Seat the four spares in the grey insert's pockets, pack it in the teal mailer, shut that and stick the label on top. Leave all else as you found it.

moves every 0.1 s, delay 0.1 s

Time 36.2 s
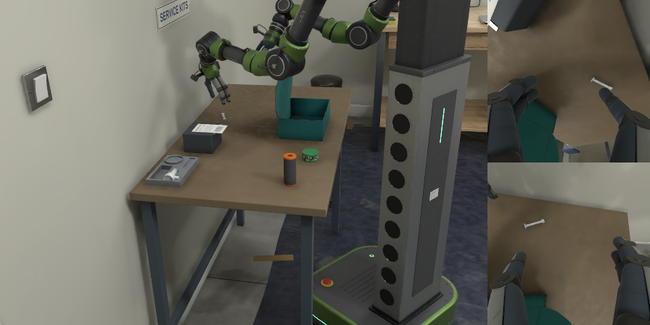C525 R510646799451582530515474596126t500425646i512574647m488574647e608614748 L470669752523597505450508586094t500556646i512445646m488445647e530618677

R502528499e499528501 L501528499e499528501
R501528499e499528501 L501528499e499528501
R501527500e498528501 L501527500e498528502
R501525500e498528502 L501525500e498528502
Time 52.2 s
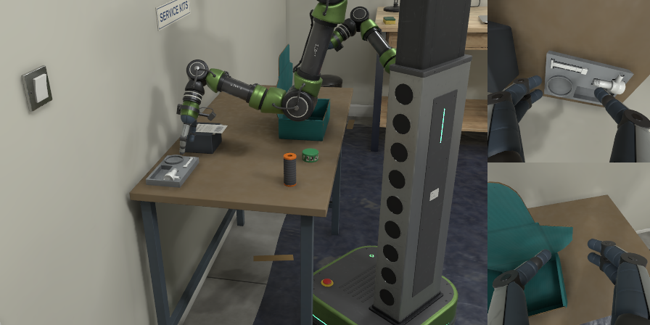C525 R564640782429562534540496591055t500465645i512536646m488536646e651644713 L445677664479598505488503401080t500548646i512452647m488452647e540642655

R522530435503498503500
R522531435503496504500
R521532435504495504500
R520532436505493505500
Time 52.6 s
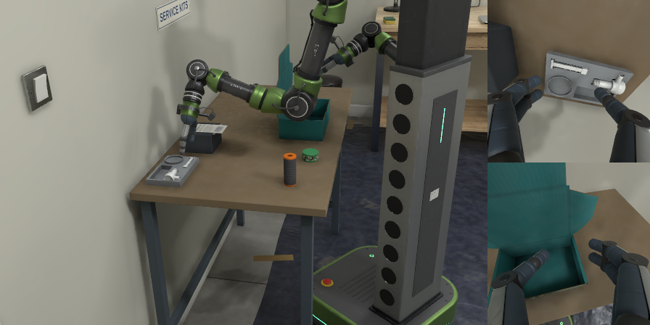C525 R570650762427558535540495592059t500461645i512538646m488538646e668639691 L445677664479598505488503401080t500548646i512452647m488452647e540642655

R519531438505493505500
R518529442505493505500
R515524452504494504500
R512518464503495503500
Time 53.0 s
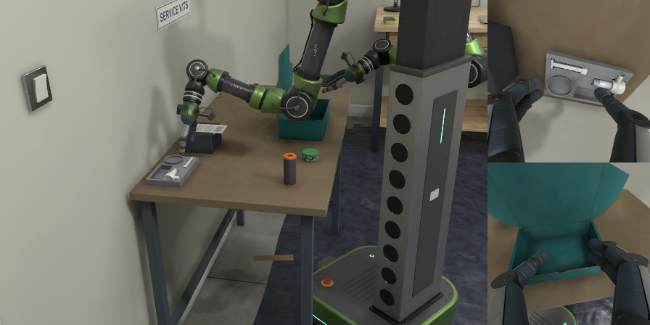C525 R576659742421552533534492594059t500461645i512538646m488538646e687628680 L445677664479598505488503401080t500548646i512452647m488452647e540642655

R508511478
hold
hold
hold
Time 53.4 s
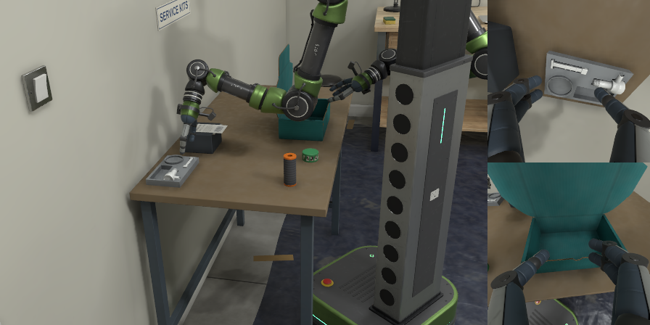C525 R579664733419550531530490595059t500461645i512538646m488538646e697622681 L445677664479598505488503401080t500548646i512452647m488452647e540642655

hold
hold
B500500502
B500500508
B500500517
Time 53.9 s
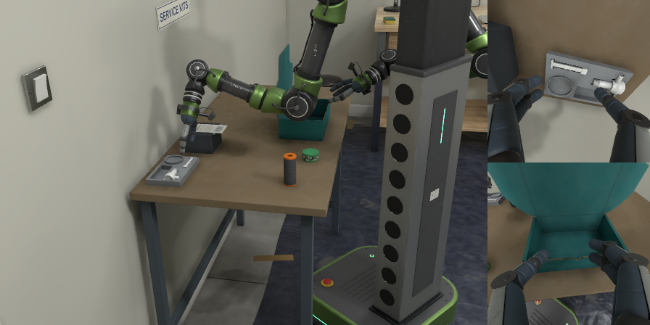C525 R578664732419550530529490595059t500461645i512538646m488538646e697622681 L445677663479598505488503401080t500548646i512452647m488452647e540642654

B500500527
B500500536
B500500544
B501500551
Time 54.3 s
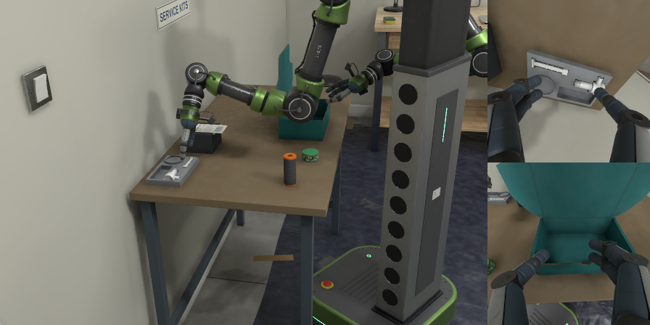C525 R574664730417550524522490597059t500461645i512538646m488538646e696622686 L446677651479598504495503400080t500548646i512452647m488452647e541642649

B501500559
B500500565
B500500570
B501500575
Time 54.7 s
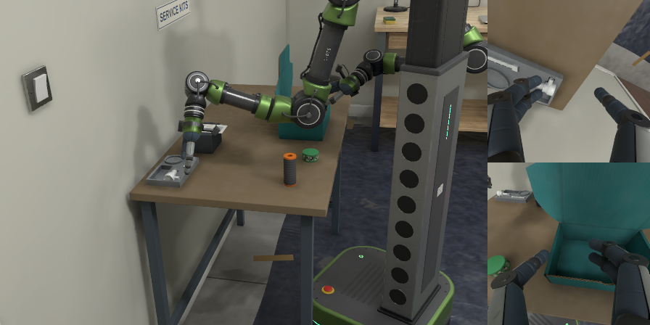C525 R564664721414550510506490599059t500461645i512538646m488538646e691622700 L451677622478598500512503401080t500548646i512452647m488452647e545642636

B501500579
B500500581
B500500583
B501500583
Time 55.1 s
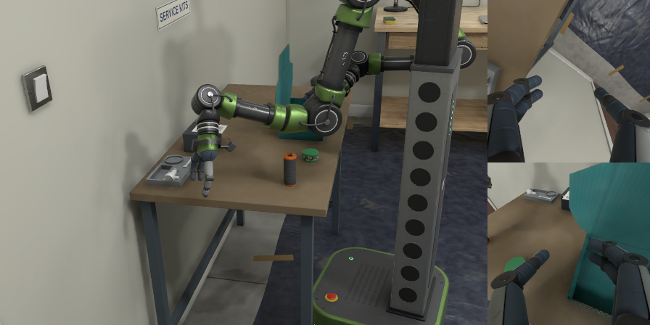C525 R552664707414550490483490598059t500461645i512538646m488538646e682622716 L466677585479598495535503406080t500548646i512452647m488452647e554642621

B501500583
B500500581
B500500578
B501500574
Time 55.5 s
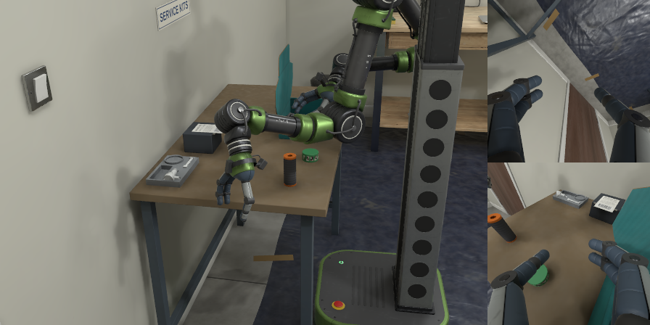C525 R545664690419550469459490591059t500461645i512538646m488538646e668622730 L491677550481598490557503418080t500548646i512452647m488452647e567642607

B501500570
B500500564
B500500558
B500500551
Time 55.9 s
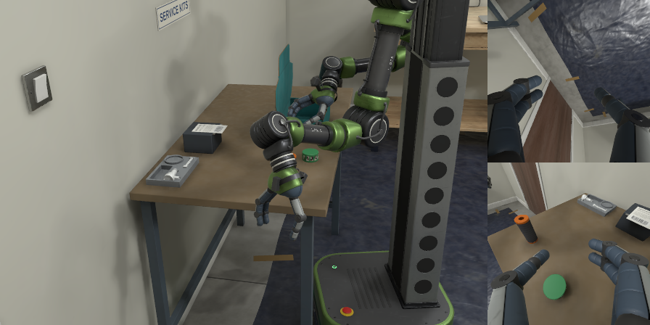C525 R541664673428550451440490579059t500461645i512538646m488538646e651622741 L521677524483598486574503433080t500548646i512452647m488452647e584642596

B500500543
B500500534
B501500525
B501500516
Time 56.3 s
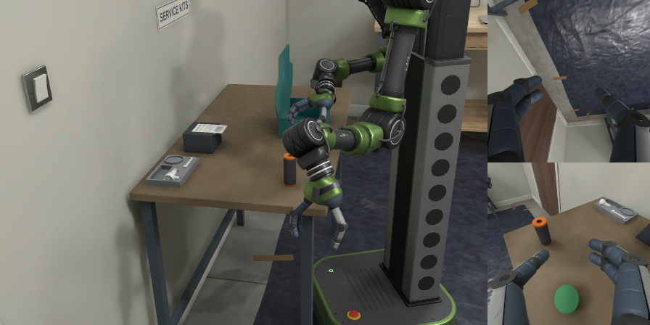C525 R541664664434550443430490571059t500461645i512538646m488538646e642622744 L539677514485598484582503442080t500548646i512452647m488452647e592642593

B500500507
hold
hold
R502505493498499500500
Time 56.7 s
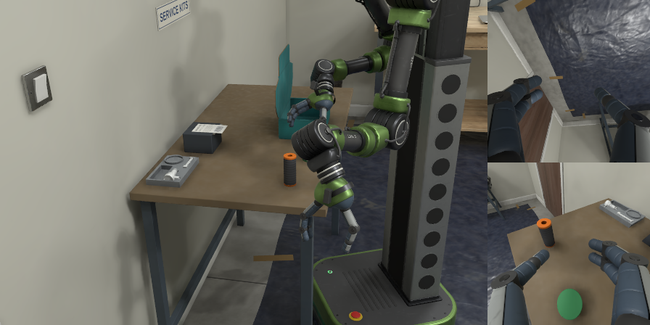C525 R541664662436550442429490570059t500461645i512538646m488538646e641622744 L542677512486598484583503444080t500548646i512452647m488452647e592642592

R502512483495497500500
R501522471492495500500
R499528463489494500500
R498532460488494502500
